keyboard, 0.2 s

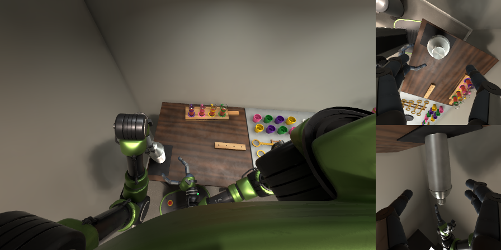R -85 768 176, -73 0 68, -68 0 -73, 105, tips 0 -61 145, 12 60 147, -12 61 147. L -175 565 259, 0 100 0, -26 0 96, 112, tips 0 65 146, 12 -64 147, -12 -64 147. Base. Head -15 60. Camera 885, 0 87 50, 100 0 0

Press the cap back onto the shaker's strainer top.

esc
